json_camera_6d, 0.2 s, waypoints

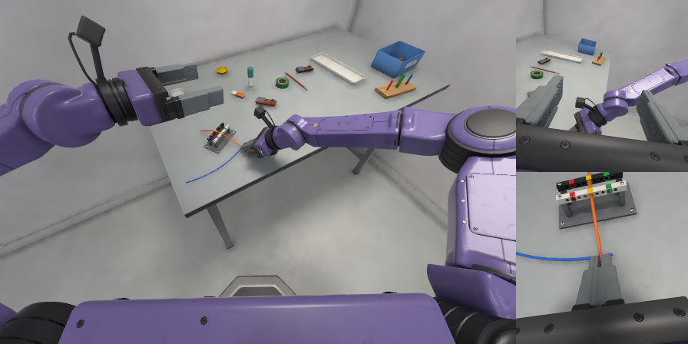R -38 -85 677, -66 9 75, 47 -73 50, 2. L -101 -161 358, 81 -40 43, 58 65 -50, 94. Base. Camera 530, 0 -56 -83
{"right": {"position": [-0.038, -0.085, 0.677], "rotation": [-0.590, -0.680, -0.436, 0.470, -0.728, 0.499], "gripper": 0.002}, "left": {"position": [-0.101, -0.161, 0.358], "rotation": [0.078, -0.650, -0.755, 0.576, 0.648, -0.498], "gripper": 0.094}, "base": [0.000, 0.000, 0.000]}

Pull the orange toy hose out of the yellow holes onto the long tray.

{"right": {"position": [-0.030, -0.088, 0.665], "rotation": [-0.590, -0.680, -0.436, 0.470, -0.728, 0.499], "gripper": 0.000}, "left": {"position": [-0.101, -0.161, 0.358], "rotation": [0.078, -0.650, -0.756, 0.576, 0.648, -0.498], "gripper": 0.094}, "base": [0.000, 0.000, 0.000]}
